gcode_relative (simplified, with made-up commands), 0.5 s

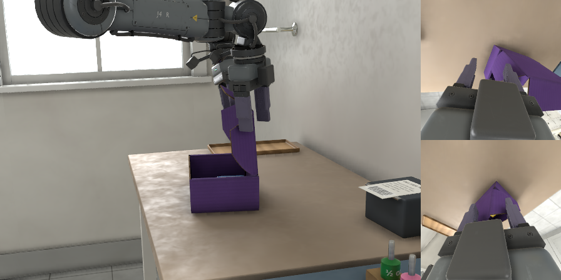R 488 -46 995, 11 6 -99, -80 -59 -12, 64. L 544 212 979, 7 -24 -97, -11 -97 24, 62. Base. Camera 54 -996 1182, 33 92 -21, 94 -34 -3

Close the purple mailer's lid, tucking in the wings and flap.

T1 G91 G1 X-19.4 Y28.8 Z-8.6 A-2.6 B-7.4 C0.2 S63.4
T2 G91 G1 X-28.5 Y-13.2 Z-10.7 A0.3 B0.4 C0.0 S62.0
